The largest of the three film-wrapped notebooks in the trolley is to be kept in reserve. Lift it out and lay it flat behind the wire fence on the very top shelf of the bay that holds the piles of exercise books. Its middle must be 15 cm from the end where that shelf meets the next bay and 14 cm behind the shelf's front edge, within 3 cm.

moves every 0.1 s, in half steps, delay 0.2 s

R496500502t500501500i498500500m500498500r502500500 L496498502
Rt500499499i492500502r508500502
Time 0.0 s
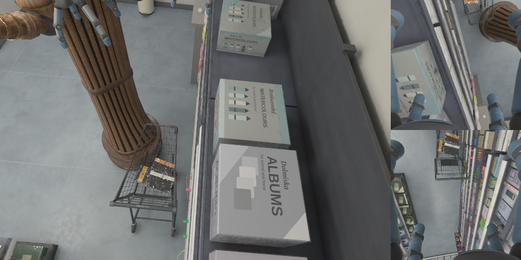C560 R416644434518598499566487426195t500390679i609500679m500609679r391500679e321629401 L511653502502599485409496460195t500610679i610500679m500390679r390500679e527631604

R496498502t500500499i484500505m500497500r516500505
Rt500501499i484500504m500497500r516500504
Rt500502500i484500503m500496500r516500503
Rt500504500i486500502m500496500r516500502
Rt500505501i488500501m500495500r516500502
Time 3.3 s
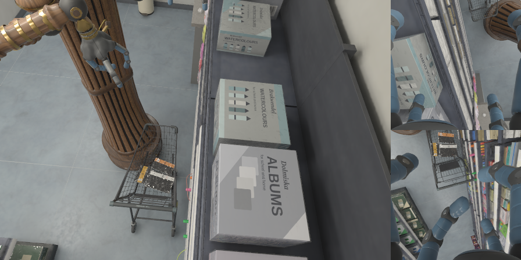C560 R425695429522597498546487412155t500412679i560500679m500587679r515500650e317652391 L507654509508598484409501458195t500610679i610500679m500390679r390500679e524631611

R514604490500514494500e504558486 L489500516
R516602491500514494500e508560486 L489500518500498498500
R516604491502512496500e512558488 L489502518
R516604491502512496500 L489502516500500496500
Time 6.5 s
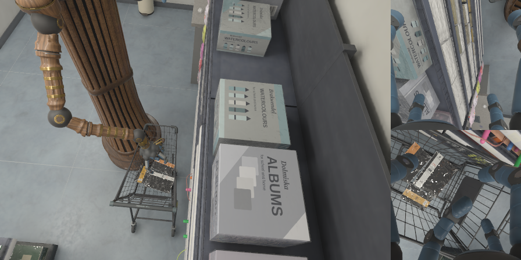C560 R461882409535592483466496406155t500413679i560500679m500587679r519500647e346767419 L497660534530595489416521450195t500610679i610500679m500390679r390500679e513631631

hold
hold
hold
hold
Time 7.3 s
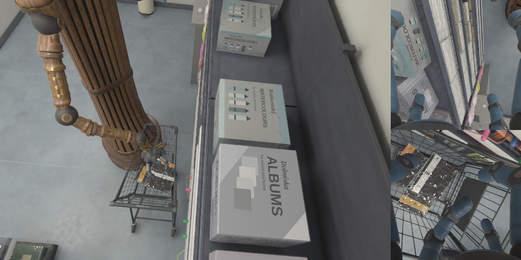C560 R462893408536591481461496408155t500412679i560500679m500587679r519500647e349771423 L496661536531594490417522449195t500610679i610500679m500390679r390500679e512631633

hold
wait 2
R498500500 L494500500
R498506500e504506498 L494506502e502506496
R496516500e504516498 L494516502e502516496
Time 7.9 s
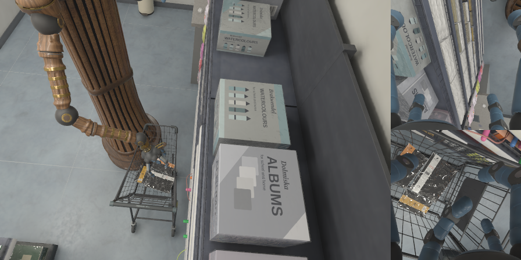C560 R462893408536591481461496408155t500412679i560500679m500587679r519500647e349771423 L496661536531594490417522449195t500610679i610500679m500390679r390500679e512631633

R496526500e504528498 L496524500e502526496
R498532500e504536498 L496532500e502534496
R498540500e504542500 L496540500e502540496
R498548500e508544504 L494548500e504544498
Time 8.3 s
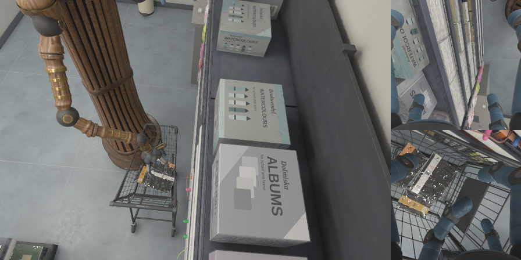C560 R462897408536591481461496408155t500413679i560500679m500587679r519500647e350775423 L496665536531594490417522449195t500610679i610500679m500390679r390500679e512634633

R498550502e508544504 L494550502e504544498
R496544502e506542502 L496546502e504542498
R496536502e502538500 L496536502e502538496
R498536500e504538500 L494534502e502536496
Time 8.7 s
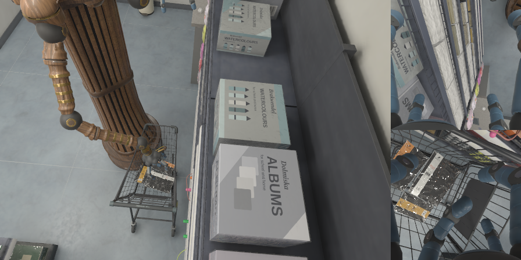C560 R462906407536591481461496408155t500413679i560500679m500587679r519500647e350784424 L496674536532594490417522449195t500610679i610500679m500390679r390500679e512644633

R498536500e504538500 L494536500e502538494
R498538502e504540500 L494538500e502538496
R498536500e502538498 L496536500e502538496
R498538500e504540500 L496538500e502540496
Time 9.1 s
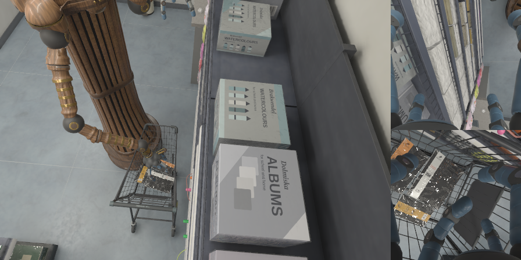C560 R462915408536591481461496408155t500413679i560500679m500587679r519500647e350793424 L496683536532594490417522449195t500610679i610500679m500390679r390500679e512653633

R496538500e504540500 L494538500e502540496
R498538502e504540500 L494538502e502540496
R498536500e504538498 L494536502e502538496
R498538500e504538500 L496538500e502538496
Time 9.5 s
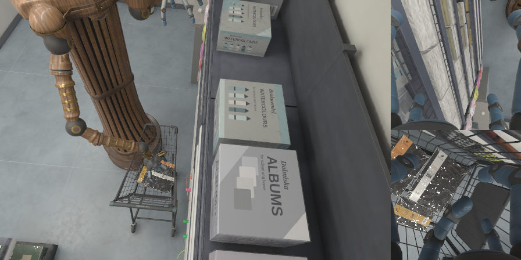C560 R462925408536591481461496408155t500412679i560500679m500587679r519500647e350802424 L496693536531594490417522449195t500610679i610500679m500390679r390500679e512662633

R498536500e504538500 L496536500e502538496
R498538502e504538500 L496536500e502538496
R496538500e504538500 L494538500e502538496
R498536500e502538500 L494538502e502538496
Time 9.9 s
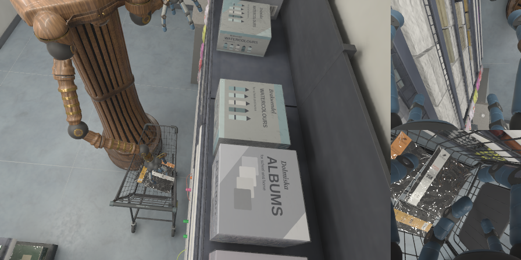C560 R463934408536591481461496408155t500412679i560500679m500587679r519500647e350811424 L496702536531594490417522449195t500610679i610500679m500390679r390500679e512671633

R498538500e504538500 L496538502e502540496
R498538502e504538500 L496536500e502538496
R498536500e502538498 L496534500e502536496
R498538500e502540498 L494538500e502538496
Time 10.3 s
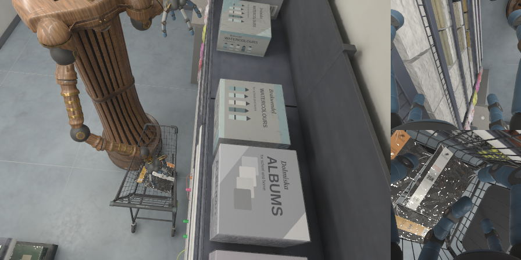C560 R462943408536591481461496408155t500412679i560500679m500587679r519500647e350820424 L496711536532594490417522449195t500610679i610500679m500390679r390500679e512680633

R498536500e502540498 L494538502e502540496
R498530502e500536496 L496530502e500536496
R498520500e498528494 L496520500e500528494
R496512500e500518496 L496512500e502516494
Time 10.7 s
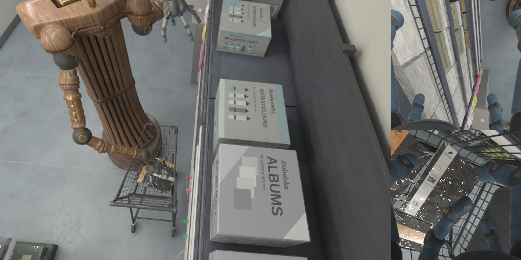C560 R462951408536591481461496408155t500412679i560500679m500587679r519500647e350829424 L496720536532594490417522449195t500610679i610500679m500390679r390500679e512689633

hold
R498500500
hold
hold
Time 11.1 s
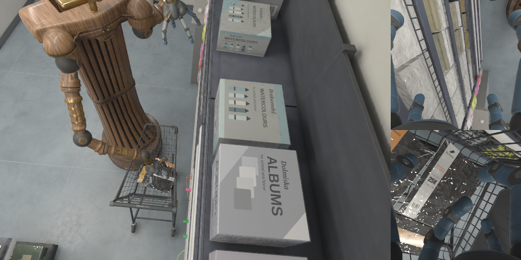C560 R462954408536591481461496408155t500412679i560500679m500587679r519500647e349833423 L496723536531594490417522449195t500610679i610500679m500390679r390500679e512693633

R514518492496504498500
R530536485492508496500
R534542487488508496500
R532542485486508496500
